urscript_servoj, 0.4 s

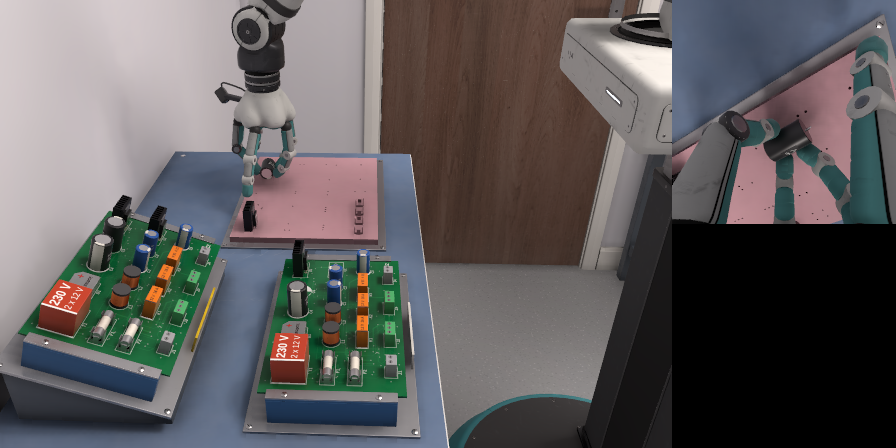R joints 16 56 86 0 37 159, 635 -168 34, 1 -1 -100, -100 -8 -1, 24, tips 0 -20 147, 96 -32 143, 12 17 147, -11 16 147, -91 -30 144. Torso joints 816. Base. Camera 455 846 516, 5 -86 -51, -100 -5 -1
servoj([0.2842, 0.9839, 1.4946, -0.0055, 0.6532, 2.7768])
rq_move(216)
set_thumb([0.000, -0.020, 0.147])
set_index([0.096, -0.032, 0.143])
set_middle([0.012, 0.017, 0.147])
set_ring([-0.011, 0.016, 0.147])
set_little([-0.091, -0.030, 0.144])
set_torso([0.816])
set_base([0.000, 0.000, 0.0000])

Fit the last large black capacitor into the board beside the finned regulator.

servoj([0.2767, 0.8766, 1.6910, -0.0050, 0.5682, 2.4574])
rq_move(240)
set_thumb([0.000, -0.012, 0.142])
set_index([0.099, -0.033, 0.140])
set_middle([0.009, 0.012, 0.144])
set_ring([-0.009, 0.010, 0.144])
set_little([-0.090, -0.030, 0.145])
set_base([0.000, 0.000, 0.0001])
